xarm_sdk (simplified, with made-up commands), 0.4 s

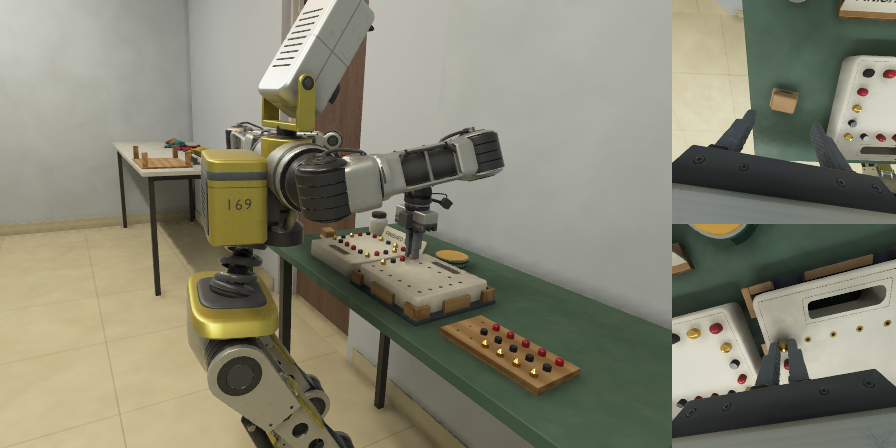R 397 58 62, -1 0 -100, 18 -98 0, 12. L 303 436 109, 0 0 -100, 0 -100 0, 76. Base. Camera -187 -879 429, 35 90 -27, 93 -35 5
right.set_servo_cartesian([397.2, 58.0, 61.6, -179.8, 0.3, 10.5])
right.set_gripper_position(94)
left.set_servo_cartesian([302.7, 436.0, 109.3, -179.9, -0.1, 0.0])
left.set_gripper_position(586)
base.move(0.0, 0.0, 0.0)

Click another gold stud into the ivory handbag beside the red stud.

right.set_gripper_position(210)
left.set_servo_cartesian([302.7, 435.9, 109.3, -179.9, -0.1, -0.1])
base.move(0.1, 0.0, 0.0)
